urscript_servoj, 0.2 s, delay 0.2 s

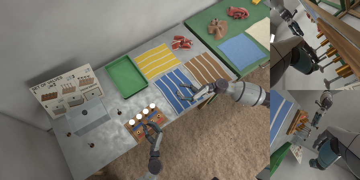R joints 91 69 -60 106 -14 31 2, 798 -222 174, 88 47 -1, -47 88 0, 41, tips 21 27 153, 30 88 155, 6 89 154. L joints 74 54 -55 130 -19 -31 -16, 750 100 122, 99 6 8, -6 100 1, 3, tips 21 -46 153, 30 -69 154, 5 -70 155. Torso joints 292. Base. Camera 526 261 1268, 37 -20 -91, -58 -81 -6
servoj([1.5846, 1.2039, -1.0443, 1.8587, -0.2371, 0.5372, 0.0355]) # right
rq_move(167) # right
set_thumb([0.021, 0.027, 0.153]) # right
set_index([0.030, 0.088, 0.155]) # right
set_middle([0.006, 0.089, 0.154]) # right
servoj([1.2908, 0.9483, -0.9671, 2.2617, -0.3292, -0.5354, -0.2772]) # left
rq_move(249) # left
set_thumb([0.021, -0.046, 0.153]) # left
set_index([0.030, -0.069, 0.154]) # left
set_middle([0.005, -0.070, 0.155]) # left
set_torso([0.292])
set_base([0.000, 0.000, 0.0000])

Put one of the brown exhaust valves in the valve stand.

rq_move(166) # right
servoj([1.2719, 0.9430, -0.9599, 2.2553, -0.3500, -0.5269, -0.2717]) # left
rq_move(255) # left
set_thumb([0.022, -0.058, 0.149]) # left
set_index([0.030, -0.060, 0.151]) # left
set_middle([0.006, -0.067, 0.153]) # left
